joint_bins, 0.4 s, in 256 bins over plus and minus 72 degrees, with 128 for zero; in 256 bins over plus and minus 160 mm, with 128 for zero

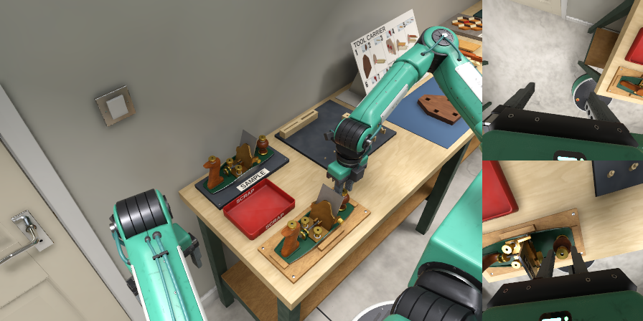R joints 117 22 -105 119 -69 75 100, 424 -20 97, 0 0 -100, -15 -99 0, 33. L joints 161 73 -138 98 110 -108 20, 463 527 260, 0 0 -100, 0 -100 0, 110. Torso joints 508. Base. Camera 90 627 894, 56 -46 -69, -69 -72 -9

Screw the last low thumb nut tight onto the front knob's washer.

120 129 136 128 123 136 46 76 128 128 128 128 128 128 128 255 128 128 128 128
